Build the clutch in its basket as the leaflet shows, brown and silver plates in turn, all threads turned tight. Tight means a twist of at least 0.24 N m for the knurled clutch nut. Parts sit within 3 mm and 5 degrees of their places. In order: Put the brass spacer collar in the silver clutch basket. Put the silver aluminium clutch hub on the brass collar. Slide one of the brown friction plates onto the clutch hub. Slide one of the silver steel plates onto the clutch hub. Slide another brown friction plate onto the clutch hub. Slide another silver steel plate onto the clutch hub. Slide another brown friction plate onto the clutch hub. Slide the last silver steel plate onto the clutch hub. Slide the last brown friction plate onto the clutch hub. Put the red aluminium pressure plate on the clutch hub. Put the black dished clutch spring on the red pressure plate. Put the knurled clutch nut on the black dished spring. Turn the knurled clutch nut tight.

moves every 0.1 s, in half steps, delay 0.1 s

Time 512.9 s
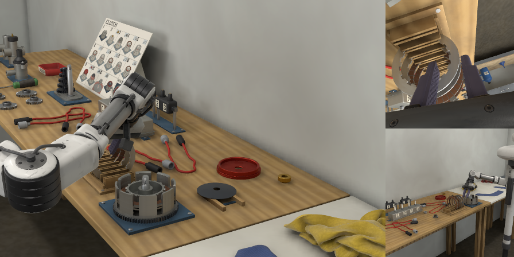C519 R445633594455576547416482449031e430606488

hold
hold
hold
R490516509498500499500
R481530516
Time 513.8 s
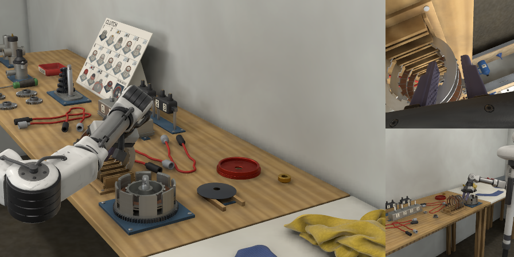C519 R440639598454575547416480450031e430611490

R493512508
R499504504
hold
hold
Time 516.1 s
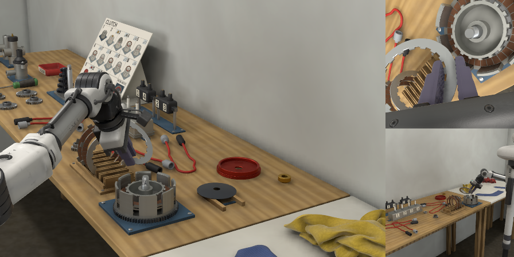C519 R468630571534584543509542410017e410603464

R554508446473466433500e442510457
R552512446471468434500
R545518453474476446500
R531520467479482461500
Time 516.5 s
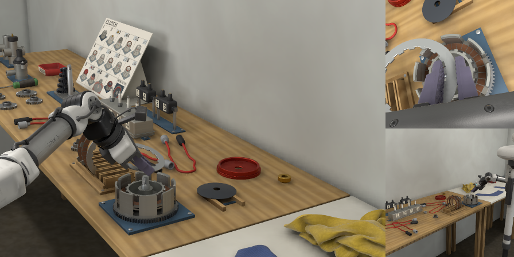C519 R479633560560570539545512411017e399606457

R516514483489490480500
R505506493
hold
hold
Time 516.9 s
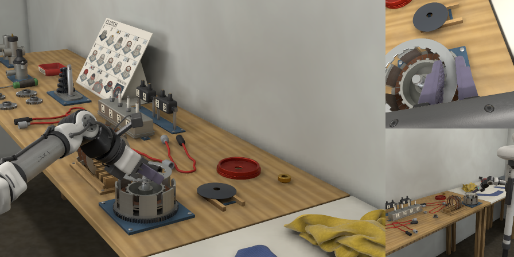C519 R481635556566564539551500414017e397607456

hold
R500518500504502495500
R499534497505502493500
R498536499505502493500
R500526500501500498510
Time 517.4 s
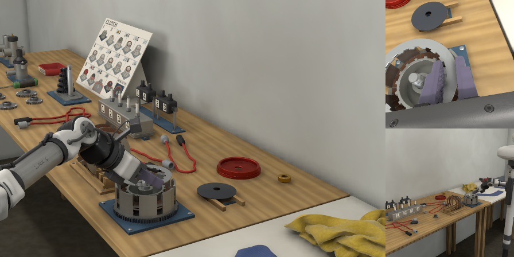C519 R481639556568562539550500413017e395611456

R499514502500500500500
hold
hold
hold
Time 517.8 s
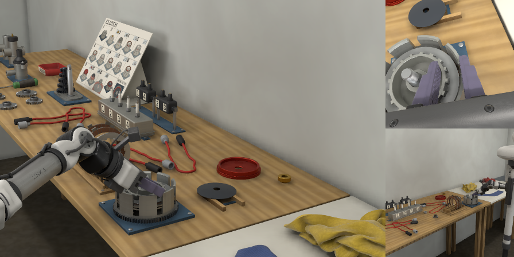C519 R481642556569561539550500413027e394614456

hold
R487476499496498499500
R474448500488496497508
R462418515476492495500
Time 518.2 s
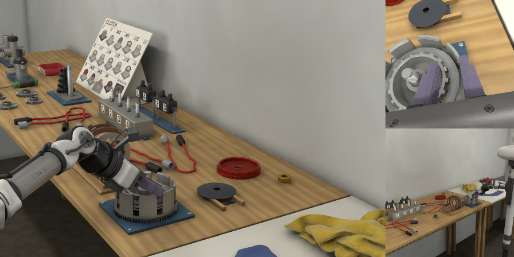C519 R480639556569561539551498414027e394610455

R460404536465488495500
R460404562455484495500
R459414580448482494500
R455432594444480495500
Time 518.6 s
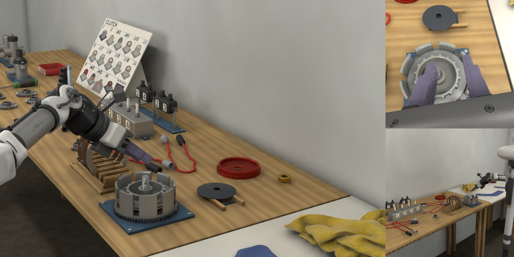C519 R472620564568567528557475422035e410583463

R452448602443478496500
R447464604441476498500
R440478605440474499500
R433494602439474501500e571448677
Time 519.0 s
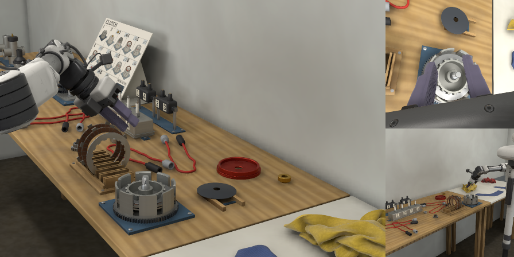C519 R462610585567573510567446449035e428559493

R425506599438474505500e560476682
R421520593439474508500e540482684
R417528589441472508500
R412540583442472511500e497480678
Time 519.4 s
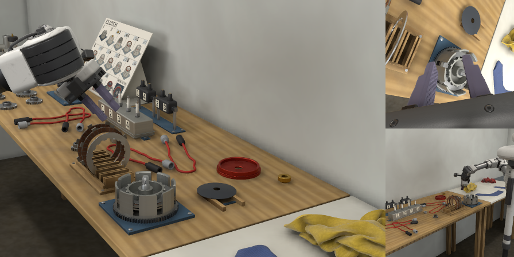C519 R447612604565576490575435488035e437554529

R410552578443474514500e486496673
R411564572446476515500e479520664
R414576562451478515500e477542648
R427584546458480513500e471542624
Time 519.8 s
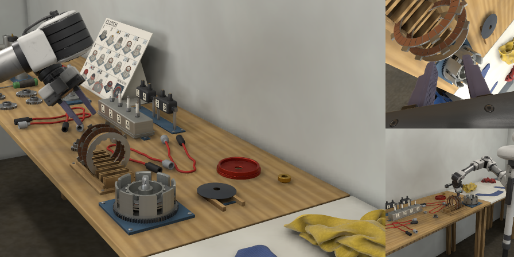C519 R431621618562574473579443522035e434554555

R446588532465484512500e464522600
R473578513474488511500e475516563
R496560500484492508500e493522527
R506536496493496506500e504520506
